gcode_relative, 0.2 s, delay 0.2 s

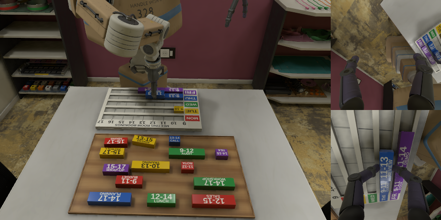R 209 -132 48, -9 13 -99, -63 76 16, 24, tips 0 -20 146, 0 20 146. L 339 242 291, 0 0 -100, 0 -100 0, 126, tips 0 75 146, 0 -74 147. Base. Camera 820 -766 661, -51 59 -63, 75 66 0

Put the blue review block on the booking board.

T1 G91 G1 X0.9 Y1.5 Z-2.9 A0.0 B0.0 C0.0 S9.3
